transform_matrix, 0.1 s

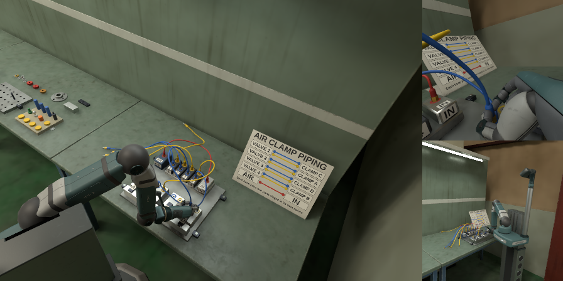R -26 -529 67, 35 -73 -58, -82 -54 19, 1, tips 24 35 106, 19 56 108, 7 45 63. Base. Camera -568 -117 1156, 54 -48 -70, -59 -80 9
matrix: 0.453 -0.819 0.352 -0.026 -0.410 -0.541 -0.734 -0.529 0.792 0.188 -0.581 0.067; gripper: 0.001; thumb: 0.024 0.035 0.106; index: 0.019 0.056 0.108; middle: 0.007 0.045 0.063
base: 0.000 0.000 0.000

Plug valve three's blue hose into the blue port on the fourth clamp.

matrix: 0.451 -0.821 0.350 -0.025 -0.411 -0.540 -0.735 -0.529 0.792 0.188 -0.581 0.065; gripper: 0.000; thumb: 0.021 0.055 0.093; index: 0.023 0.036 0.094
